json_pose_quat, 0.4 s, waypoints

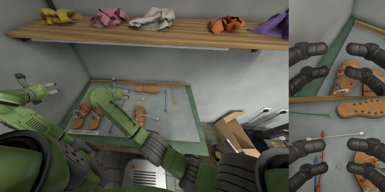R 508 181 239, 70 -11 -71, -11 -99 5, 26, tips 18 -21 130, 18 21 131, -18 21 131, -18 -21 131. L 436 560 331, 74 35 -57, 43 -90 0, 22, tips 19 18 130, 18 -19 130, -18 -19 131, -18 19 131. Base. Camera 108 8 726, 62 4 -78, 6 -100 0
{"right": {"position": [0.508, 0.181, 0.239], "rotation": [0.045, 0.923, -0.040, 0.380], "gripper": 0.026, "thumb": [0.018, -0.021, 0.130], "index": [0.018, 0.021, 0.131], "middle": [-0.018, 0.021, 0.131], "ring": [-0.018, -0.021, 0.131]}, "left": {"position": [0.436, 0.560, 0.331], "rotation": [0.100, -0.864, -0.195, -0.452], "gripper": 0.022, "thumb": [0.019, 0.018, 0.130], "index": [0.018, -0.019, 0.130], "middle": [-0.018, -0.019, 0.131], "ring": [-0.018, 0.019, 0.131]}, "base": [0.000, 0.000, 0.000]}

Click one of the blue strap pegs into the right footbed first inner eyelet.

{"right": {"position": [0.471, 0.240, 0.172], "rotation": [0.016, 0.966, -0.045, 0.256]}, "left": {"position": [0.436, 0.559, 0.330], "rotation": [0.100, -0.865, -0.195, -0.452], "thumb": [0.019, 0.019, 0.130], "index": [0.018, -0.020, 0.130]}}
